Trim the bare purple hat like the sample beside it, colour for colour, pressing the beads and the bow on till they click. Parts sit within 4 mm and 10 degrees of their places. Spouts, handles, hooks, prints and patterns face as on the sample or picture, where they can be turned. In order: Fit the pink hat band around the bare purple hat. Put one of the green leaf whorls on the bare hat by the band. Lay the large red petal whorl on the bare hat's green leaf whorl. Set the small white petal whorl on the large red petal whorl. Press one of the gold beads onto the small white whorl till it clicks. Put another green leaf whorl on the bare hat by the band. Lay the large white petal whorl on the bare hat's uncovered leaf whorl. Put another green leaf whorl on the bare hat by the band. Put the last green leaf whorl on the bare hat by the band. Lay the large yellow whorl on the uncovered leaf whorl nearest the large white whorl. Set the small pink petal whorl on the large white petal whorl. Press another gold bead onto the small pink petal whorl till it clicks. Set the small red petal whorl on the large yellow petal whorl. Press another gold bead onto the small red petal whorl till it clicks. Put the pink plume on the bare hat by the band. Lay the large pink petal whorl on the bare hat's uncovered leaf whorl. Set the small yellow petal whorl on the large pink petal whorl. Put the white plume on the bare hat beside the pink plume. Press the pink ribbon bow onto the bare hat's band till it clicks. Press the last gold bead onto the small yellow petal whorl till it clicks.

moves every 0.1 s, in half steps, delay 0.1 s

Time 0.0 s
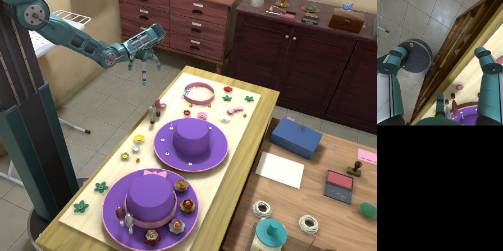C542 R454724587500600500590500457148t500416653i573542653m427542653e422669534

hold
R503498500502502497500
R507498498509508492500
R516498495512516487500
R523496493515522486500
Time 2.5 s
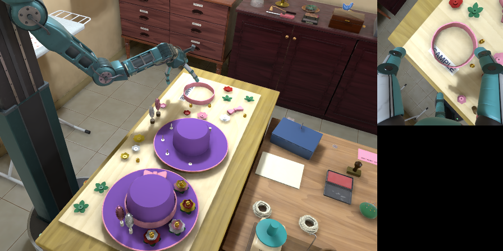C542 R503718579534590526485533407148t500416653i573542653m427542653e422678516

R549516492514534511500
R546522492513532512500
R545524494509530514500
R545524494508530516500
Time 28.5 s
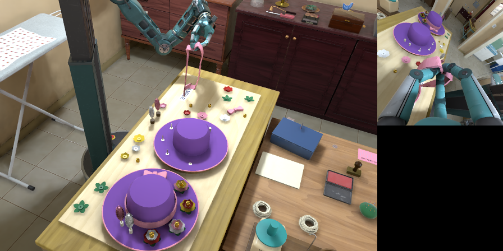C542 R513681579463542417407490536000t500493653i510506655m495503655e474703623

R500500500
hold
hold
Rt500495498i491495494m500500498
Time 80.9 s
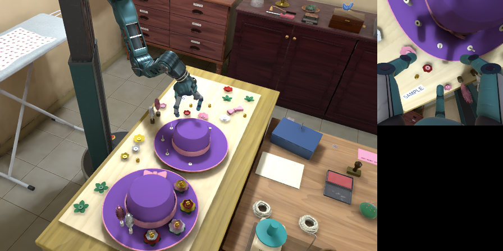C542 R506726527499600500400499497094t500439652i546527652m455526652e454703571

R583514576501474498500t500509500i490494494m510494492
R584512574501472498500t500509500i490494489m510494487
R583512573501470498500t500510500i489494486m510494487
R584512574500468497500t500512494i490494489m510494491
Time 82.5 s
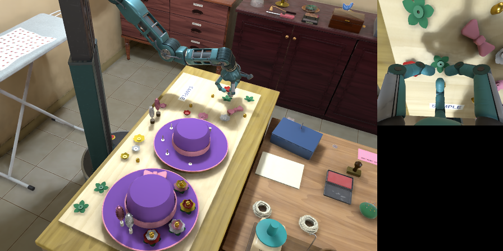C542 R558739572500600500425500434021t500480636i516509636m484509636e485691586

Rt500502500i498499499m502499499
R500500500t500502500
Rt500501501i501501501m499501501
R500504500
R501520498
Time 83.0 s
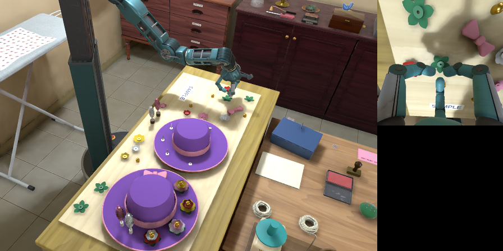C542 R558739572500600500425500434018t500481636i514508636m486508636e485691586

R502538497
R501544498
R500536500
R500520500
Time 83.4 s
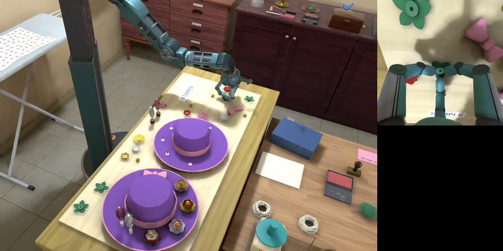C542 R558746572500600500425500434020t500481637i515509636m485509637e485691586

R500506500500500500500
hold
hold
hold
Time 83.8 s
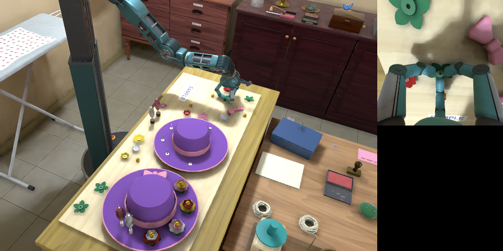C542 R558748572500600500425500434020t500481637i515509636m485509637e484691586

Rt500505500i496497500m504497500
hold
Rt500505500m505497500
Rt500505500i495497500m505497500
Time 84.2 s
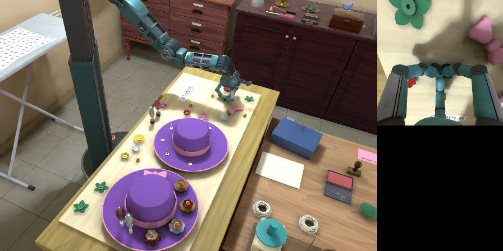C542 R558748572500600500425500434012t500485637i513507637m488507637e484691586

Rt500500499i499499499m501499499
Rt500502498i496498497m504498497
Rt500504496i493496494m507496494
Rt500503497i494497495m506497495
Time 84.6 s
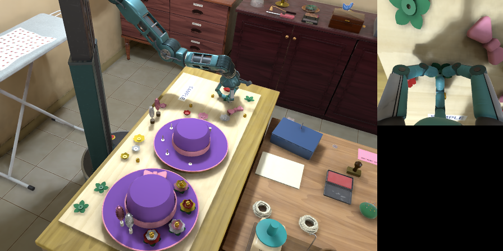C542 R558748572500600500425500434012t500486637i512507637m488507637e484691586

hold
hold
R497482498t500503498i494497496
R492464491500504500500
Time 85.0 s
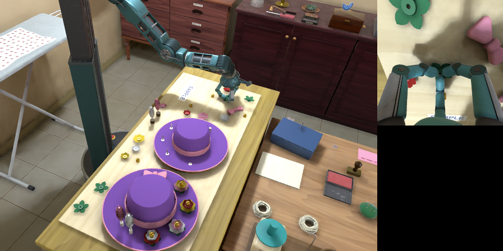C542 R558748572500600500425500434012t500486636i512507637m488507637e484691586

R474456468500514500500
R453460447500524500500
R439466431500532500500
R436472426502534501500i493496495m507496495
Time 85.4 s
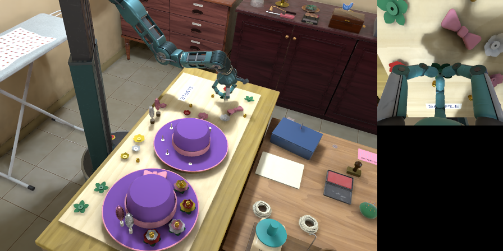C542 R551739564500600500417500444012t500486636i512507637m488507637e480694584

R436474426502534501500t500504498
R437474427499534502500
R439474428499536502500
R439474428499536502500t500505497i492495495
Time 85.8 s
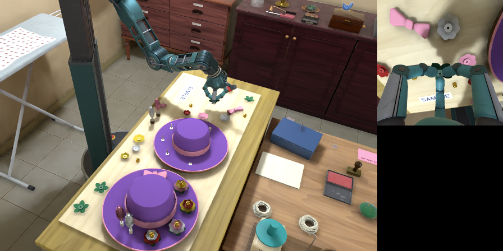C542 R537733548500600500406500467012t500486636i512507637m488507637e471698579

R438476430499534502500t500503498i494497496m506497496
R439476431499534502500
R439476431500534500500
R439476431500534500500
